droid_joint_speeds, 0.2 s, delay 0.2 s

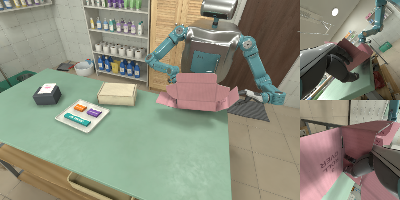R joints 50 37 -54 112 42 -49 -60, 561 -82 804, 78 1 -63, -14 98 -16, 0, tips 17 37 124, 21 50 125, 5 46 121. L joints 22 39 4 94 116 -79 -73, 473 242 863, 17 -68 -72, -17 69 -70, 40, tips 15 -19 124, 21 -74 125, 4 -75 126. Torso joints 208. Base. Camera 1382 25 1465, -73 -28 -63, -38 92 3

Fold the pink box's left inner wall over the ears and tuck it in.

[0.00, 0.00, 0.00, 0.00, 0.00, 0.00, 0.00, 1.00, 0.000, 0.000, 0.000, 0.000, 0.000, 0.000, 0.000, 0.000, 0.000, 0.52, -0.47, -0.22, -0.71, 0.16, -0.21, -0.29, 0.58, 0.000, 0.000, 0.000, 0.000, 0.000, 0.000, 0.000, 0.000, 0.000, 0.000, 0.000, 0.000, 0.00]
